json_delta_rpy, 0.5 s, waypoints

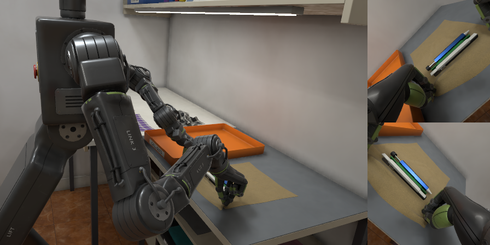R 422 -203 817, 1 -2 -100, 98 19 0, 0, tips 16 43 122, 23 48 125, 5 40 122, -10 43 57, -22 42 52. L 420 22 815, 3 0 -100, -99 16 -3, 0, tips 15 -39 122, 24 -43 123, 6 -42 123, -11 -43 56, -22 -42 51. Base. Camera -67 -891 1318, 41 86 -30, 91 -41 7

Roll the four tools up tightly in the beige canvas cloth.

{"right": {"position": {"x": 3.2, "y": 0.8, "z": 11.4}, "thumb": {"thumb_x": 0.0, "thumb_y": 6.1, "thumb_z": -3.0}, "index": {"index_x": -1.8, "index_y": -5.2, "index_z": -2.1}, "middle": {"middle_x": 0.0, "middle_y": 3.0, "middle_z": 0.0}, "ring": {"ring_x": 0.0, "ring_y": 1.6, "ring_z": -2.5}, "little": {"little_x": -0.1, "little_y": 1.1, "little_z": -2.5}}, "left": {"position": {"x": 0.1, "y": -1.2, "z": 13.1}, "rotation": {"roll": 0.2, "pitch": 1.0, "yaw": 0.0}, "thumb": {"thumb_x": 2.9, "thumb_y": -21.5, "thumb_z": -9.3}, "index": {"index_x": -5.1, "index_y": 9.2, "index_z": -4.6}, "middle": {"middle_x": -1.8, "middle_y": 7.8, "middle_z": -5.3}, "ring": {"ring_x": -0.2, "ring_y": 0.1, "ring_z": -0.1}, "little": {"little_x": 0.6, "little_y": 0.3, "little_z": 0.2}}, "base": {"forward": -0.2, "left": 0.2, "turn_left": 0.0}}
